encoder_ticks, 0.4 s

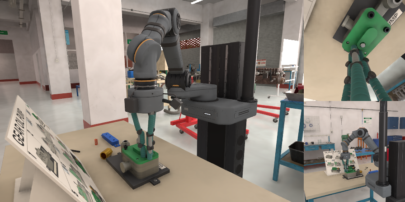R joints 8 -41 31 96 -17 62 28, 539 184 880, 0 -1 -100, -20 -98 1, 12. Torso joints 685. Base. Camera 816 609 1139, -56 -80 -19, -81 58 -3
2142,1580,2406,3142,1852,2752,2367,12,685,0,0,2048

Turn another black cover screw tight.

2145,1581,2406,3142,1861,2749,2360,27,685,0,0,2048
